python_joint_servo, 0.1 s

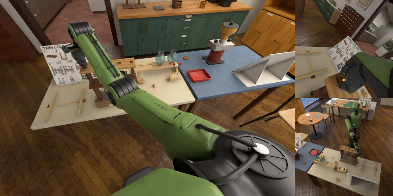R joints 69 -18 49 -79 -11, 735 58 309, 5 1 -100, 91 42 5, 12, tips 16 33 124, 24 61 126, 7 60 125, -11 43 56. Torso joints 667. Base. Head -25 52. Camera 119 -32 685, 56 -26 -79, -42 -91 0
arm.servo_j([1.200, -0.310, 0.855, -1.385, -0.185])
arm.gripper.move(0.012)
arm.move_thumb(0.016, 0.033, 0.124)
arm.move_index(0.024, 0.061, 0.126)
arm.move_middle(0.007, 0.060, 0.125)
arm.move_ring(-0.011, 0.043, 0.056)
torso.move(0.667)
base.move(0.000, 0.000, 0.000)
head.move(-0.437, 0.909)

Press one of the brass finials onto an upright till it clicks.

arm.servo_j([1.201, -0.309, 0.853, -1.388, -0.184])
arm.gripper.move(0.014)
arm.move_thumb(0.015, 0.031, 0.124)
arm.move_index(0.024, 0.063, 0.126)
arm.move_middle(0.007, 0.061, 0.125)
base.move(0.000, 0.000, -0.001)
